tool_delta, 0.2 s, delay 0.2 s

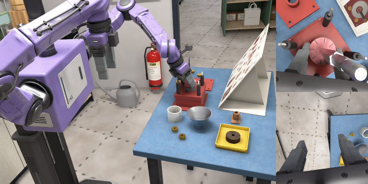R -132 342 751, 0 100 0, 22 0 98, 66. L 166 600 1095, 43 88 19, 41 -1 -91, 50. Base. Camera 710, -6 50 87, 99 11 0

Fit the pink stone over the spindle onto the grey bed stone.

R500499500500500500500 L499500503500500500490 B500500500
